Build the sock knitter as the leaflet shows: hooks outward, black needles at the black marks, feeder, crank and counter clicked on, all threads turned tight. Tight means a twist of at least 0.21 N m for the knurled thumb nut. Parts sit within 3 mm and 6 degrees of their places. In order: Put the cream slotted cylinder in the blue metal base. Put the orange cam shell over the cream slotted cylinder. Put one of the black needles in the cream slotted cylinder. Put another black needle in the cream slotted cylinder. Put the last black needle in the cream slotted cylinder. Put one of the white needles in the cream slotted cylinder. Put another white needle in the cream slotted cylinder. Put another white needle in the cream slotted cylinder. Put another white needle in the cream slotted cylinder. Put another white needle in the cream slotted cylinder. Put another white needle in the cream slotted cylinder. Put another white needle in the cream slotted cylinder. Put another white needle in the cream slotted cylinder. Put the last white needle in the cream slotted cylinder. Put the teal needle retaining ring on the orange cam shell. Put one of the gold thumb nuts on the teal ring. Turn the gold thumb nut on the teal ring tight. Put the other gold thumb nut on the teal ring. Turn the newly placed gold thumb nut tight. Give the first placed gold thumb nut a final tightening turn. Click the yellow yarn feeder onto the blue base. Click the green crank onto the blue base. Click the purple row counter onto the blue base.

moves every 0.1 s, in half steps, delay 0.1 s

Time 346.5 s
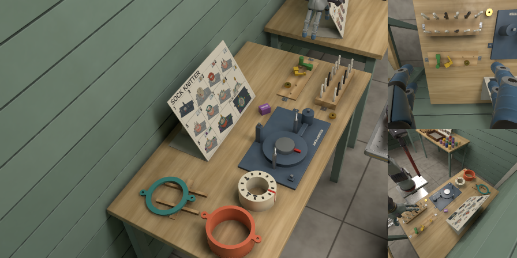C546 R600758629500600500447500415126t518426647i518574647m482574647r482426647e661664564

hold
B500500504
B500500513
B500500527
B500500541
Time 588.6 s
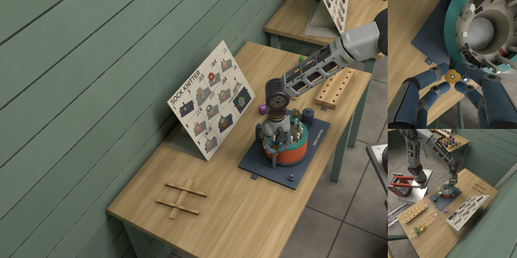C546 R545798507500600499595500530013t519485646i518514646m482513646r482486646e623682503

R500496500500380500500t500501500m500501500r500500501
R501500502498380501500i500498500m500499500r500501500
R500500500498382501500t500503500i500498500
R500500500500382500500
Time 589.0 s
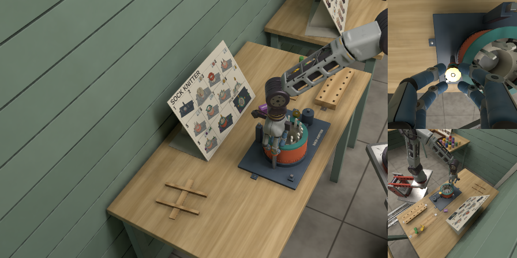C546 R545797507500600500543500590019t518483647i518517647m482517647r482484647e623682502

R500500500500380500500t500501500
R500500500500380500500
R500500500500380500500
R500500500500380500500
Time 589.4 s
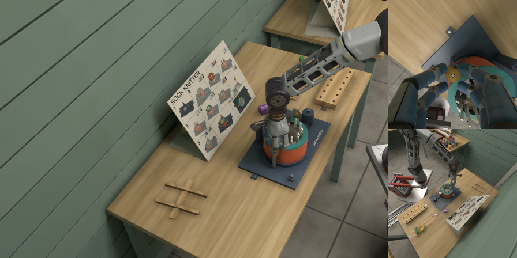C546 R545797507500600500452500588016t518484647i518516647m482516647r482485647e624681502

R500500500500380500500
R500500500500380500500
R500500500500380500500
R500500500499382498500
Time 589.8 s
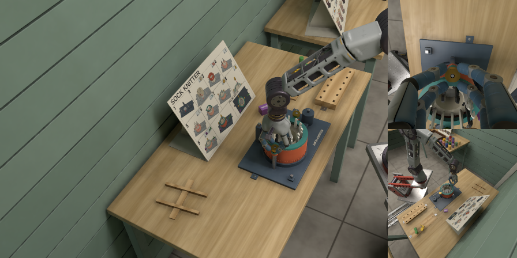C546 R545797507500600500403500523016t518484647i518516647m482516646r482485647e624681502

R500500500499382498500
R500500500500380500500
R500500500498380501500
R500500500500380500500
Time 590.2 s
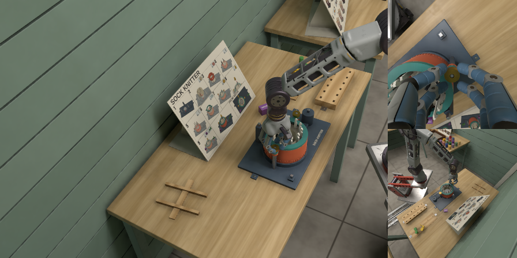C546 R545797507500600500418500443016t518484647i518516647m482516646r482485647e624681502

R500500500500380500500
R500500500500380500500
R500500500500380500500
R500500500500380500500
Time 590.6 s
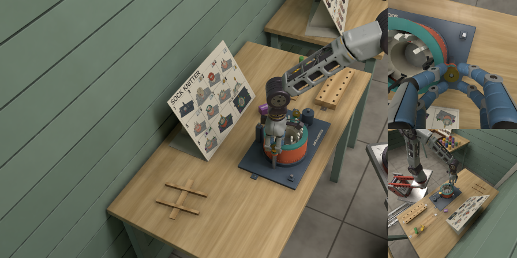C546 R545797507499600500477500403016t518484647i518516647m482516646r482485647e624681502

R500500500500380500500
R500506500500382500500
R500510500500382500500
R500514500500380500500
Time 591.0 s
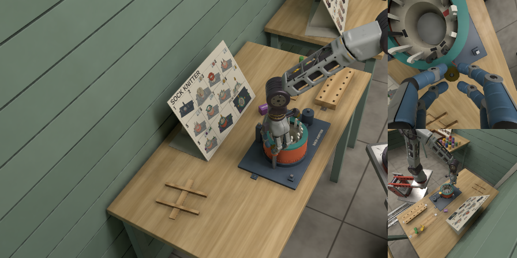C546 R545797507500600500557500418016t518484647i518516647m482516646r482485647e624681502

R500512500500388500500
R500508500500426500500
hold
hold
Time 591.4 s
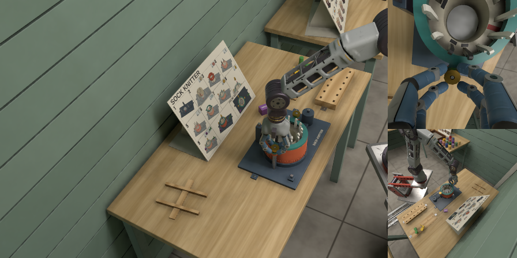C546 R545799507500600500597500476016t518484647i518516647m482516646r482485647e622682502

hold
R500500500500502500500t500503500i500496500m500497500r500504500
R500500500500504500500t500505500i500494500m500495500r500505500
R500502500500506500500r500505500
R500500500500510500500t500505500i500497500m500495500r500505500
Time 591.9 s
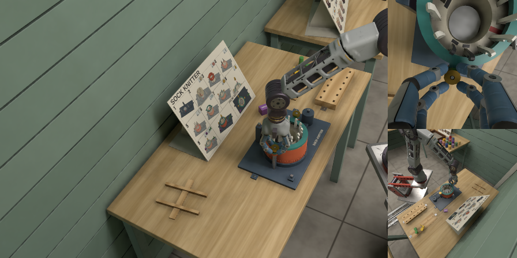C546 R545799507500600500597500477011t518487647i518514647m482514647r482487647e622682503

R500500500500518500500t500499500i500500499m500495500r500505500
R500500500500532500500t500499500i500500499m500495500r500505500
R500502500500564500500m500498500r500506499
R500502500500596500500t500507498i500493498m500496498r500505498
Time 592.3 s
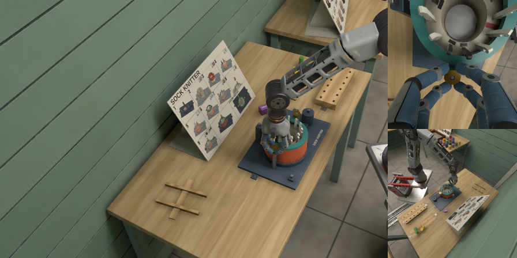C546 R545799507500600500593500464010t519487647i518513647m482509647r482491647e622682503

R501500502500614500500t500511496i500488496m500492496r500507496
R503500500500618500500t500512495i500486494m500488494r500511494
R500500500500618500500t500510495i500486494m500487493r500512493
R500500500500618500500t499509496i500487494m500487493
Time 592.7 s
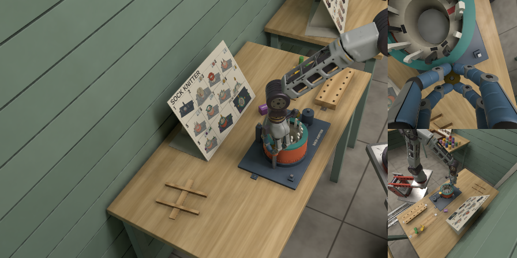C546 R545800507499600500546500411000t519492646i518508645m482507646r482495646e622682503

R500498500500618500500m500487494r500512494
R500498500500618500500
R502498499499620498500
R502498499500620500500
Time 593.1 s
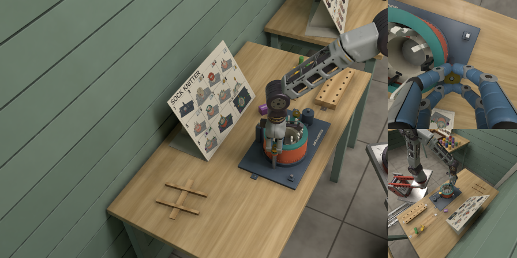C546 R545800507499600500466500406000t519493645i518507645m482504645r482496645e622682503

R502498499500618500500
R502498499500618500500
R502498499500620500500
R502498499500620500500
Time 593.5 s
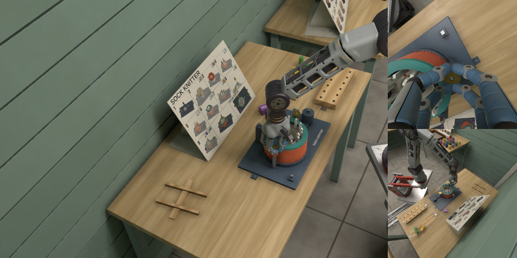C546 R545800507500600500407500462000t519493645i518507645m482504645r482496645e622682503

R500498497500618500500
R500498497500618500500
R500498497500618500500
R500498497500618500500
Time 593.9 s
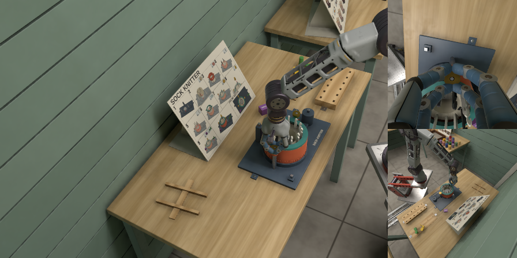C546 R545800507500600500410500543000t519493645i518507645m482504645r482496645e622682503

R500498497500620500500
R500498497500620500500
R498498497500618500500
R498498497500618500500
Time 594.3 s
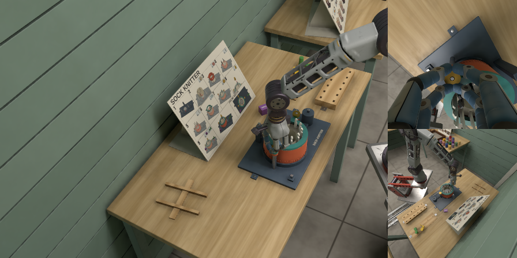C546 R545800507500600500471500596000t519493645i518507645m482505645r482497645e622682503

R499498498500618500500
R499498498500620500500
R499498498500620500500
R499498498500618500500
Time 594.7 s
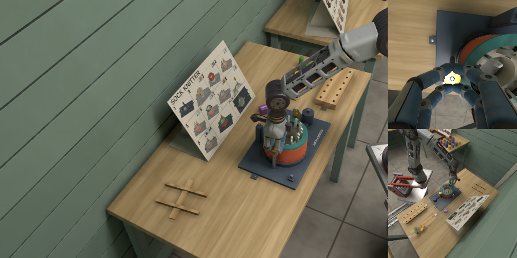C546 R545800507500600499551501586000t519493645i518507645m482505645r482497645e622682503

R499498498502618499500
R499498498502612499500
R499498498500574500500
hold
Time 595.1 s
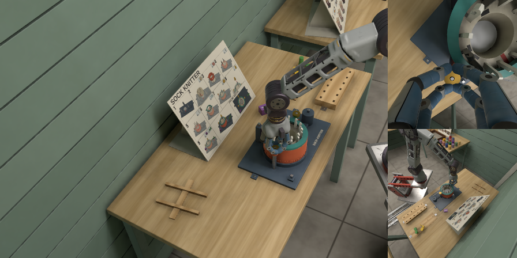C546 R545800507500600500598500522000t519493645i518507645m482505645r482497645e622682503

hold
hold
R499498498500498500500t499507497i500489495m500491495r500509495
R500498500500494500500t499501499i500497498m500499498r500500498
R500492500500488500500t499494501i500505501m500508501r500491501
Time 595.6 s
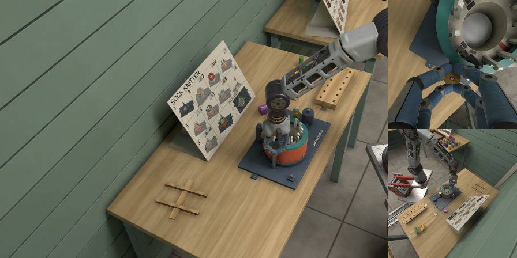C546 R545800507500600499600500509000t519493645i518507645m482505645r482497645e622682503

R500488500500474500500t499492501i500508501m500511502r500488502
R499484498500438500500t499491501i500508501m500511502r500489502
R499486498500404500500t500494501i500507501m500508502r500492502
R500492500500386500500t500497500i500502500m500503500r500497500
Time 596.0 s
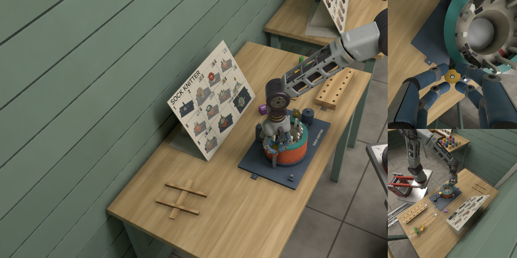C546 R545798507500600500595500530013t518486646i518514646m482514646r482486646e623682502

R501498502500382500500t500501500r500500499
R500500500499380498500i500499500m500499500r500501500
R500500500499380498500r500501500
R500500500498380501500
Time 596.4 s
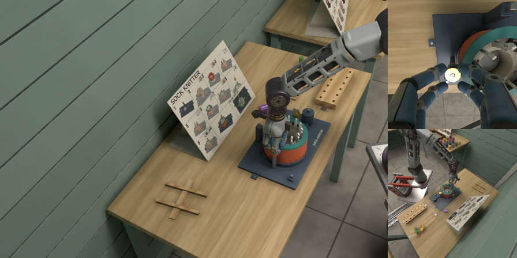C546 R545797507500600500543500590017t518484647i518516646m482516646r482484646e623682502

R500500500498380501500
R500500500500380500500
R500500500500380500500
R500500500500382500500
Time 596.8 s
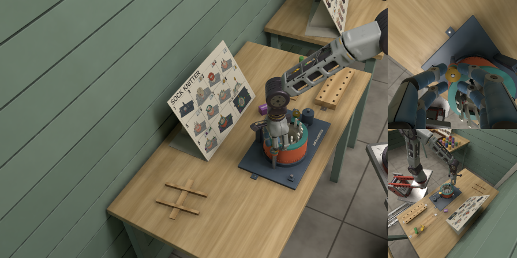C546 R545797507500600500461500592016t518484647i518516647m482516647r482484647e623682502

R500500500500382500500
R500500500500380500500
R500500500500380500500
R500500500500380500500
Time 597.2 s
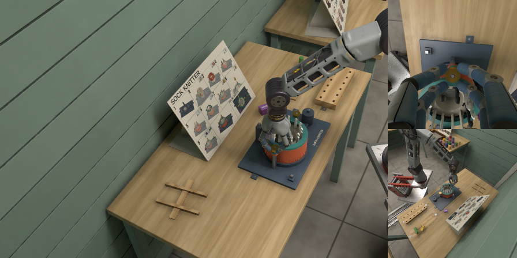C546 R545797507500600500406500533016t518484647i518516647m482516647r482484647e624681502

R500500500500380500500
R500500500499380498500
R500500500499382498500
R500500500500382500500
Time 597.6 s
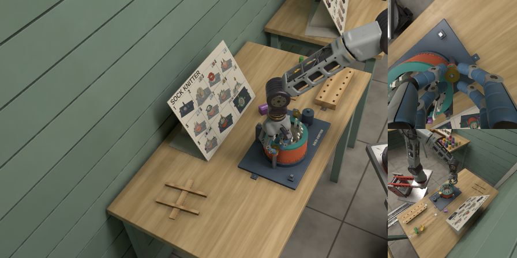C546 R545797507500600500412500452016t518485647i518516647m482516647r482484647e624681502

R500500500498380501500
R500500500500380500500
R500500500500380500500
R500500500500380500500
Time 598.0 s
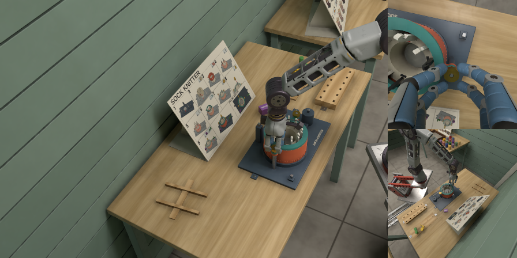C546 R545797507500600500477500403016t518484647i518516647m482516647r482484647e624681502

R500500500500380500500
R500506500500380500500
R500510500500380500500
R500514500500382500500
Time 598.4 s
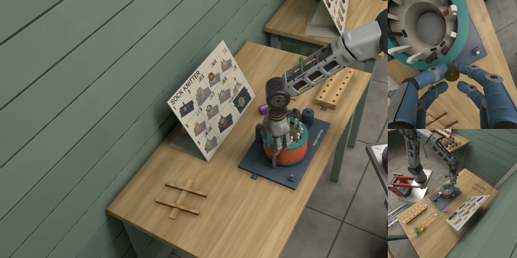C546 R545797507500600500557500418016t518485647i518516647m482516647r482484647e623682502

R500512500500390500500
R500508500500428500500
R500504500500470500500
hold
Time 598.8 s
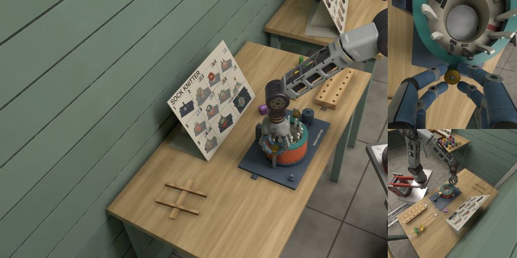C546 R545800507500600500597500475016t518485647i518516647m482516647r482484647e622682503

R500500500
R500498500500500500500
hold
Rt500503500i500497500m500496500r500503500
R500500500500502500500t500505500i500495500m500495500r500505500
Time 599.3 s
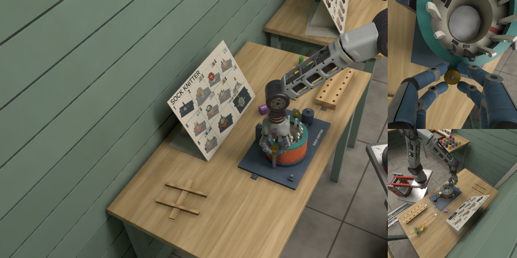C546 R545800507500600500597500478016t518485647i518516647m482516647r482484647e622682503

R500500500500506500500m500495500r500505500
R500500500500508500500t500505500i500495500m500495500r500505500
R500502500500514500500t500499500i500499500m500495500r500505500
R500502500500522500500m500494500r500505500
